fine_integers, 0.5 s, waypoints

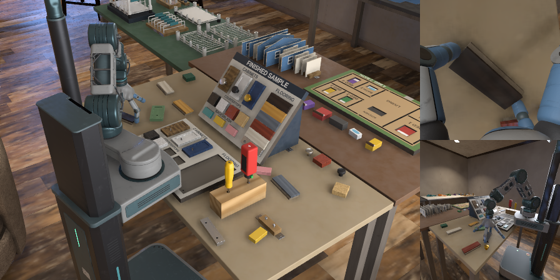R 307 456 19, 0 0 -100, -18 98 0, 116, tips 0 -67 157, 124 0 138, 0 67 158, -124 0 138. Base. Camera -657 -1077 1137, 57 59 -58, 71 -70 -1
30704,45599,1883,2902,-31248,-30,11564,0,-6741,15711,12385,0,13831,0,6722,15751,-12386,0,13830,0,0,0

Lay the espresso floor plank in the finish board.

30993,44521,4422,2861,-31312,29,10040,0,-6239,15721,11261,0,14688,0,6053,15752,-11262,0,14687,9,0,2
